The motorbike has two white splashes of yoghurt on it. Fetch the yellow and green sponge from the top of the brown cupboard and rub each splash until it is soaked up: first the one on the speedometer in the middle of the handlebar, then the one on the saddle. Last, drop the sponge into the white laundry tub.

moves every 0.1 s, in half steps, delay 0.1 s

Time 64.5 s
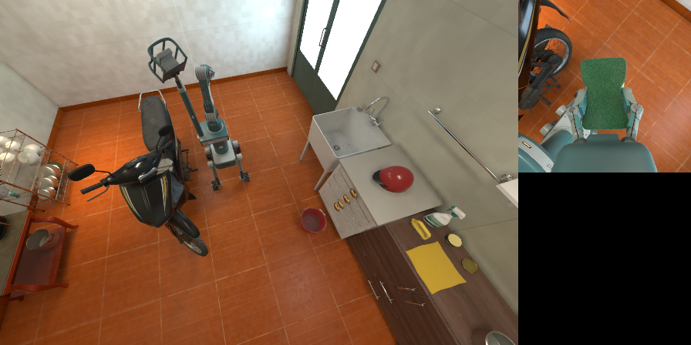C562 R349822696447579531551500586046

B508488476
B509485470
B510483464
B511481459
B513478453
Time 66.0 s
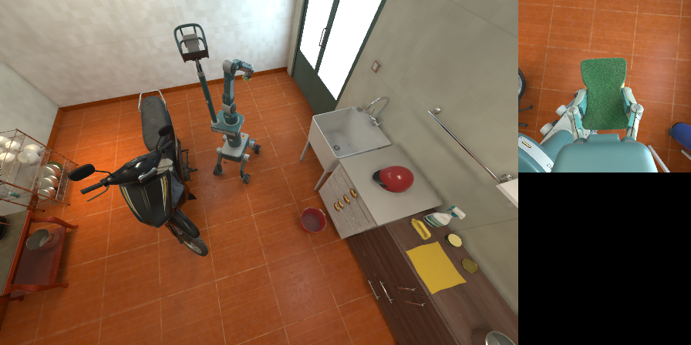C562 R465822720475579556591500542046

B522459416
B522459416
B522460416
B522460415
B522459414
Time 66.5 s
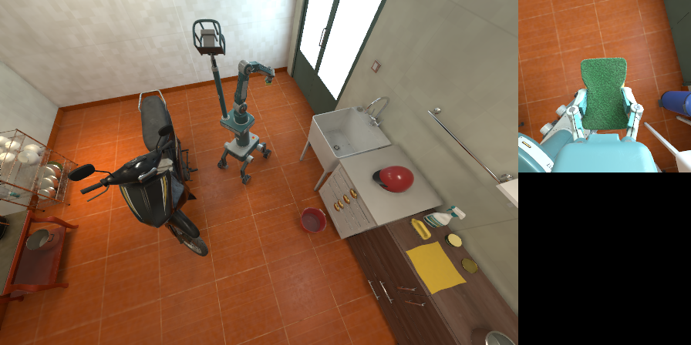C562 R526822703493579561599500511046

B522459416
B521460419
B521461420
B521463423
B520464425
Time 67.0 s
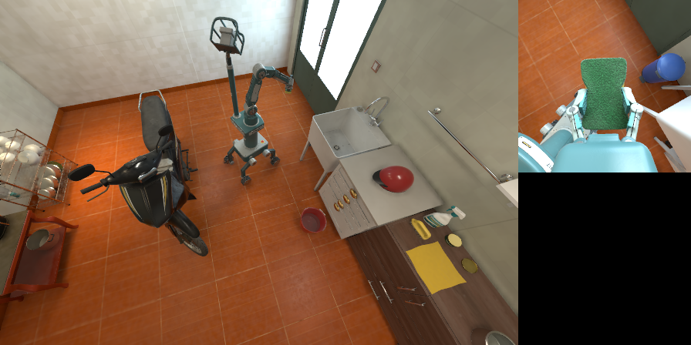C562 R578822669513579560598500480046

B519466427
B518467430
B518469435
B517471439
B515473444
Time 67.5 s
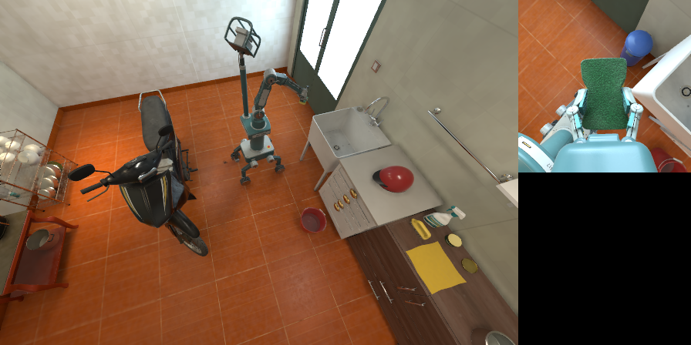C562 R611822629528579555589500455046

B514475448
B513478454
B512481459
B510484464
B508486470
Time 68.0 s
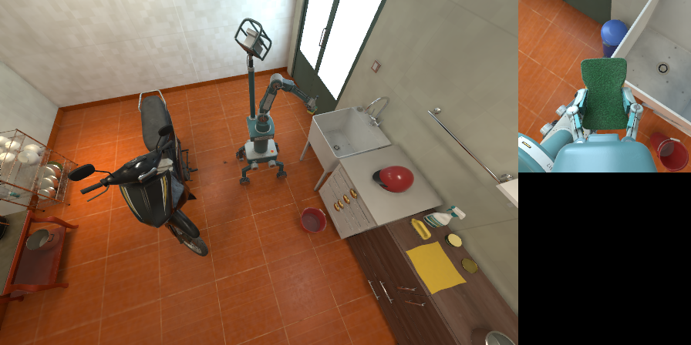C562 R627822597537579549579500439046

B507489476
B505491482
B503494489
B502498495
hold
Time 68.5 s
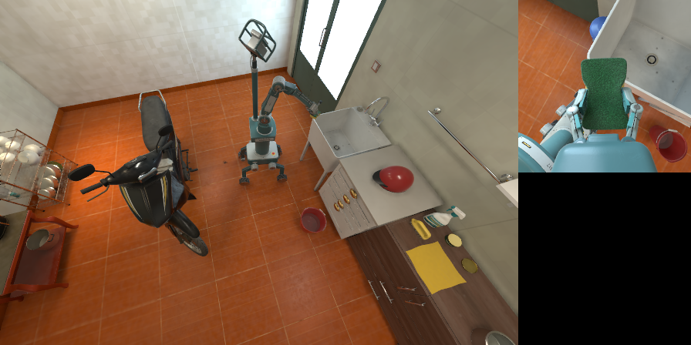C562 R632822584541579546575500434046

hold
hold
hold
hold
R523502498500502500500
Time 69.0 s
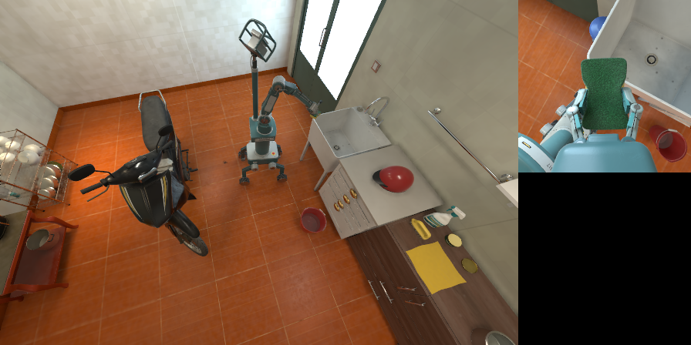C562 R632822585541579546575500434046

R550508497501506499500
R571514497501510499500
R585516497503512497500
R595520496503512497500
R601520496502512496500
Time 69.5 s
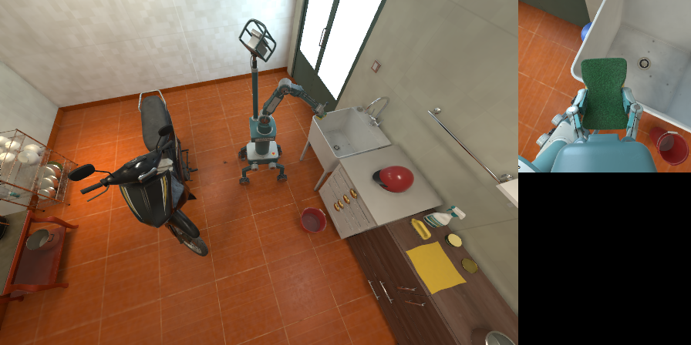C562 R650826584545578544570500428046

R602522498502514496500
R598524496502514496500
R595534496502512496500
R591548497503510497500
R577564497503508497500
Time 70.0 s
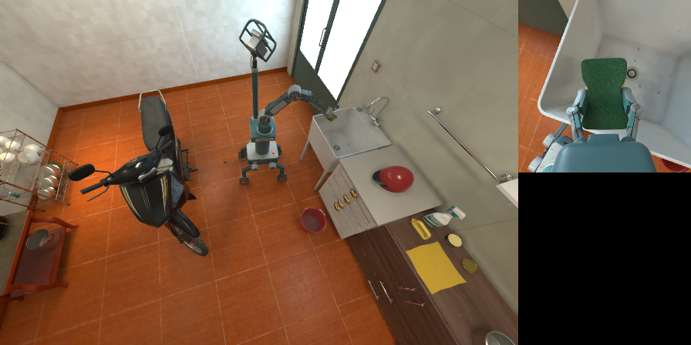C562 R677835584551577539561500421046

R565578496500508497500
R547588497500506497500
R533594500
R523598498
R517594498
